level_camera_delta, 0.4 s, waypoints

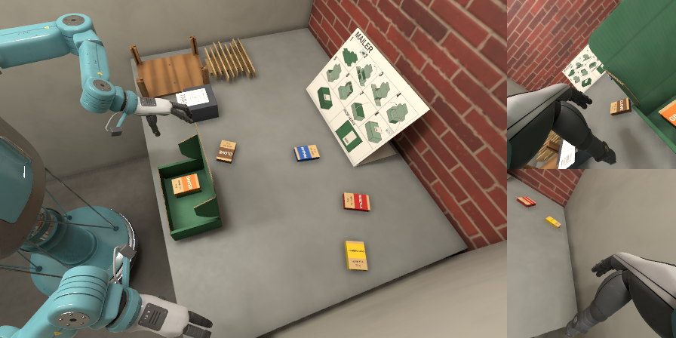R -120 640 10, 9 100 -1, 94 -8 -34, 96, tips 15 -12 123, 21 106 124, 4 106 125. L -221 667 532, 24 97 9, -90 25 -34, 96, tips 15 8 124, 21 -103 125, 4 -102 125. Base. Camera 1617, 4 87 50, 100 -5 0

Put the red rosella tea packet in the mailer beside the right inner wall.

R501501500500500500500t500500501i500500500m500500500 L501500500500500500501t500501500i500500500m500501500 B556448593
